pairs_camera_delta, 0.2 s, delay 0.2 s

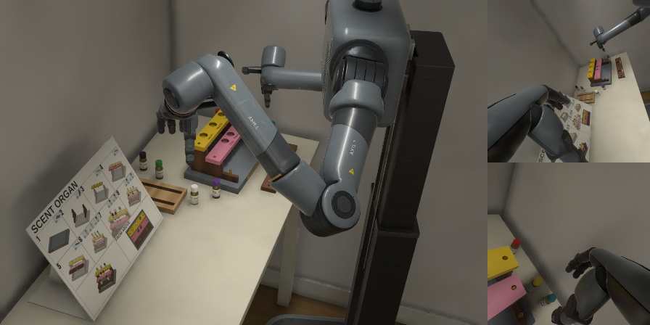R 79 -223 2205, 2 81 59, 1 -59 81, 68, tips 17 5 124, 27 90 125, 6 89 125, -13 40 67. L -128 -42 1377, -5 80 60, 29 58 -76, 96, tips 17 13 122, 29 -106 123, 6 -107 125, -18 -107 121. Base. Camera 1308, 4 -80 -59

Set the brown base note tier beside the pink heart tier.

R: position x=+65 y=+96 z=+9 rotation rx=-1.3 ry=+8.4 rz=+9.0 grip=-1 thumb thumb_x=+0 thumb_y=+1 thumb_z=+0 index index_x=+0 index_y=+0 index_z=+0 middle middle_x=+0 middle_y=+0 middle_z=+0 ring ring_x=+0 ring_y=+0 ring_z=+0 | L: position x=+1 y=-1 z=+0 rotation rx=+0.0 ry=-0.1 rz=+0.0 | base forward=+0 left=+0 turn_left=+0.0
